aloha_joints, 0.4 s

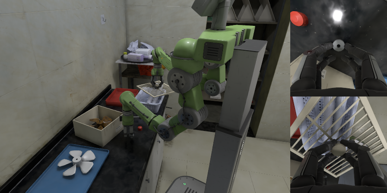R joints 10 -10 93 34 112 157 -108, 507 -273 195, 0 0 -100, -87 -50 0, 6, tips 20 -10 145, 18 12 145, -18 8 145, -18 -10 145. L joints -5 -19 49 82 122 145 78, 435 164 34, -1 0 -100, -64 77 1, 26, tips 18 21 147, 18 -21 147, -18 -15 145, -18 15 145. Torso joints 644. Base. Camera -236 938 788, 52 -74 -43, -82 -58 0
[-0.094, -0.337, 0.849, 1.425, 2.135, 2.528, 1.357, 0.21, 0.018, 0.021, 0.147, 0.018, -0.021, 0.147, -0.018, -0.015, 0.145, -0.018, 0.015, 0.145, 0.177, -0.181, 1.615, 0.592, 1.956, 2.744, -1.885, 0.05, 0.020, -0.010, 0.145, 0.018, 0.012, 0.145, -0.018, 0.008, 0.145, -0.018, -0.010, 0.145, 0.644, 0.000, 0.000, 0.000]

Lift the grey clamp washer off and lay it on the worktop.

[-0.093, -0.310, 0.763, 1.444, 2.203, 2.440, 1.423, 0.09, 0.018, 0.018, 0.146, 0.018, -0.016, 0.145, -0.018, -0.016, 0.145, -0.018, 0.017, 0.145, 0.177, -0.181, 1.616, 0.591, 1.955, 2.745, -1.886, 0.00, 0.015, 0.014, 0.131, 0.023, -0.029, 0.114, -0.013, -0.028, 0.117, -0.012, 0.025, 0.123, 0.644, 0.000, 0.000, 0.000]
